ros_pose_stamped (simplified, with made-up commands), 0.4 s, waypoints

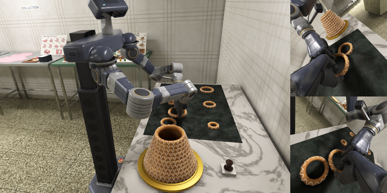R 423 -65 42, 0 0 -100, -24 97 0, 1, tips 15 36 124, 16 60 125, 7 44 65, -10 41 58, -22 41 53. L 400 29 42, 0 1 -100, -24 97 1, 1, tips 15 -36 125, 16 -59 126, 6 -44 65, -10 -41 59, -21 -41 53. Base. Camera 460 -1017 617, -21 88 -43, 98 21 -5
right_pose: {position: {x: 0.4232, y: -0.0646, z: 0.0418}, orientation: {x: -0.122, y: 0.993, z: 0.001, w: 0.001}}
right_gripper: {position: 0.0009}
right_thumb: {thumb_x: 0.0151, thumb_y: 0.0364, thumb_z: 0.1239}
right_index: {index_x: 0.0155, index_y: 0.0602, index_z: 0.1253}
right_middle: {middle_x: 0.0069, middle_y: 0.0444, middle_z: 0.0654}
right_ring: {ring_x: -0.0103, ring_y: 0.0415, ring_z: 0.0583}
right_little: {little_x: -0.0216, little_y: 0.0408, little_z: 0.0527}
left_pose: {position: {x: 0.4003, y: 0.0288, z: 0.0420}, orientation: {x: 0.121, y: -0.993, z: -0.003, w: 0.002}}
left_gripper: {position: 0.0010}
left_thumb: {thumb_x: 0.0149, thumb_y: -0.0356, thumb_z: 0.1248}
left_index: {index_x: 0.0156, index_y: -0.0591, index_z: 0.1260}
left_middle: {middle_x: 0.0064, middle_y: -0.0441, middle_z: 0.0651}
left_ring: {ring_x: -0.0103, ring_y: -0.0414, ring_z: 0.0585}
left_little: {little_x: -0.0214, little_y: -0.0408, little_z: 0.0532}
base: {forward: 0.0000, left: 0.0000, turn_left: 0.000}

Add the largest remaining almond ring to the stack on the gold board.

right_pose: {position: {x: 0.4332, y: -0.2017, z: 0.0650}, orientation: {x: -0.061, y: 0.998, z: 0.003, w: 0.001}}
right_gripper: {position: 0.0000}
right_thumb: {thumb_x: 0.0158, thumb_y: 0.0417, thumb_z: 0.1225}
right_index: {index_x: 0.0164, index_y: 0.0542, index_z: 0.1237}
right_middle: {middle_x: 0.0068, middle_y: 0.0445, middle_z: 0.0654}
right_ring: {ring_x: -0.0100, ring_y: 0.0413, ring_z: 0.0585}
right_little: {little_x: -0.0209, little_y: 0.0404, little_z: 0.0529}
left_pose: {position: {x: 0.4213, y: -0.1061, z: 0.0652}, orientation: {x: 0.062, y: -0.998, z: -0.002, w: 0.000}}
left_gripper: {position: 0.0000}
left_thumb: {thumb_x: 0.0152, thumb_y: -0.0434, thumb_z: 0.1226}
left_index: {index_x: 0.0167, index_y: -0.0509, index_z: 0.1236}
left_middle: {middle_x: 0.0063, middle_y: -0.0440, middle_z: 0.0657}
left_ring: {ring_x: -0.0097, ring_y: -0.0411, ring_z: 0.0591}
left_little: {little_x: -0.0209, little_y: -0.0400, little_z: 0.0536}
base: {forward: 0.0000, left: 0.0001, turn_left: 0.000}
